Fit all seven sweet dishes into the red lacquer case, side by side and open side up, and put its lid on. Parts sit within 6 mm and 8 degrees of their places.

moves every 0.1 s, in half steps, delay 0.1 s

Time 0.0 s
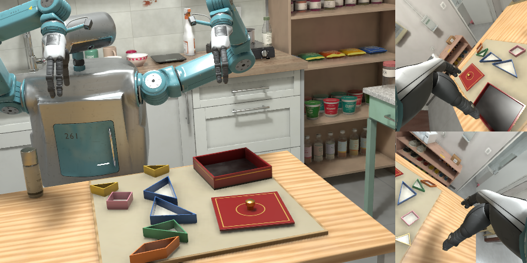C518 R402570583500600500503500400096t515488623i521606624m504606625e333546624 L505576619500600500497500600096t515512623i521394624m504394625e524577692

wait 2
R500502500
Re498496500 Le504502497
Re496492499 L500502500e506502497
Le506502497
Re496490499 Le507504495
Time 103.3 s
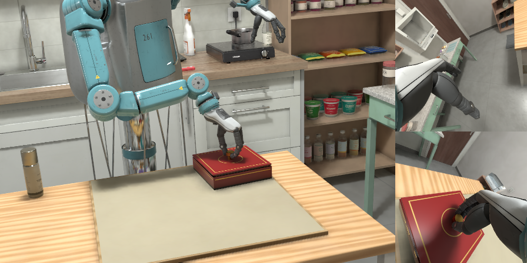C518 R510637621500600499575499434017t515529624i523561625m506561625e420593620 L557576768500600500413500548096t515512623i521394624m504394625e486515831

hold
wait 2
R500504500t501512497i499494499m500495498
R500506500t500504499i500498499m500498499
Rt500499500i500501500m500501500
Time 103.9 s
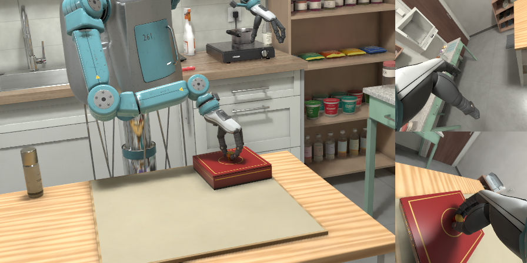C518 R511638622500600499575499434017t515529624i523561626m506561625e420593620 L557576768500600500413500548096t515512623i521394624m504394625e486515831

Rt500499500i500501500m500501500
Rt500498500i500502500m500502500
Rt500498500i500503500m500503500
R498500500t500495500i500507500m500507500
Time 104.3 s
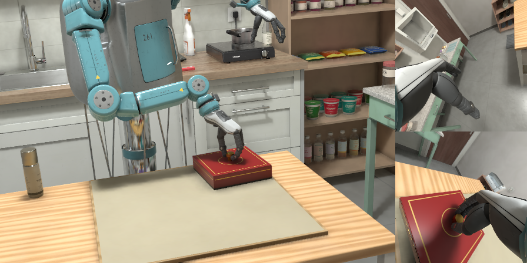C518 R510638621500600499575499434022t515527625i524563625m506563625e420593620 L557576768500600500413500548096t515512623i521394624m504394625e486515831

R500496500t500490500i500512500m500512500
R500490500t500486500i500515500m500516500
R500482500t500484500i500517500m500517500
R500468500t500486500i500515500m500515500
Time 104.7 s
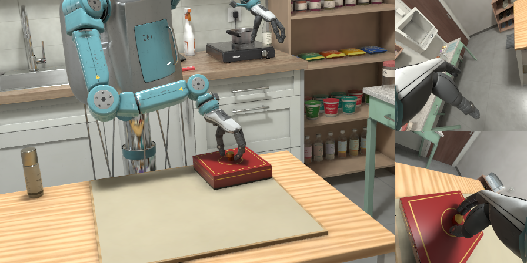C518 R510637622500600499575499434047t515515625i524577626m506577625e420593620 L557576768500600500413500548096t515512623i521394624m504394625e486515831

R500452500
R500436500
R498424500e515484481
R494418503e517482479
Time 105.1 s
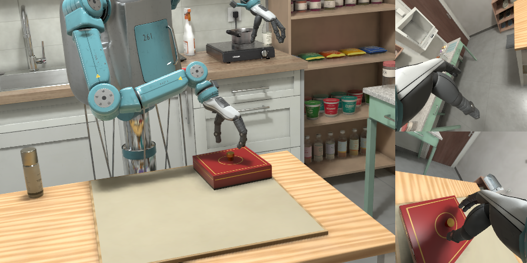C518 R510626622501600499575499434070t515504625i524589626m506589625e421592618 L557576768500600500413500548096t515512623i521394624m504394625e486515831

R491420506
R489432506
R489446506
R494462503
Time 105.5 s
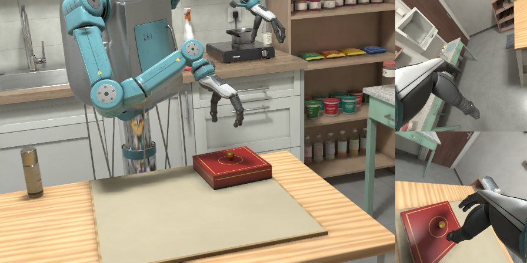C518 R508610623501600499575499434071t515504625i524589626m506589625e425589615 L557576768500600500413500548096t515512623i521394624m504394625e487515831

R498476502
hold
R500496500
R500500500
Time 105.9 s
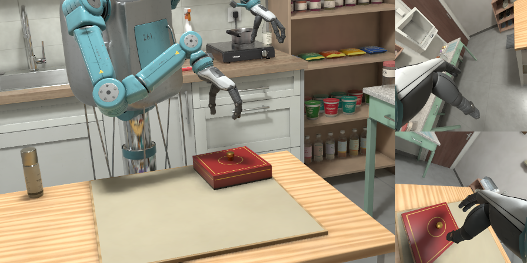C518 R508606623500600499575499434071t515504625i524589626m506589625e427588615 L557576768500600500413500548096t515512623i521394624m504394625e487515831

hold
hold
hold
hold
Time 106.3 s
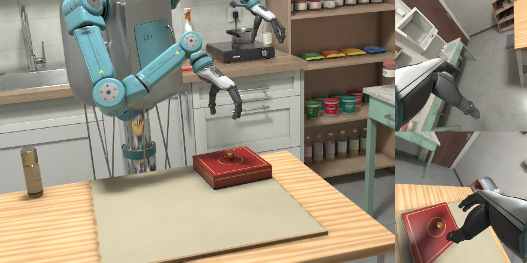C518 R508606623500600499575499434071t515504625i524589626m506589625e427588615 L557576768500600500413500548096t515512623i521394624m504394625e487515831

hold
hold
hold
hold
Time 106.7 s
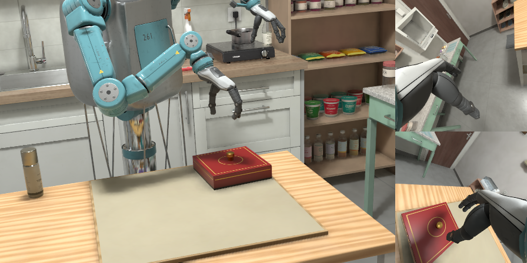C518 R508606623500600499575499434071t515504625i524589626m506589625e427588615 L557576768500600500413500548096t515512623i521394624m504394625e487515831

done
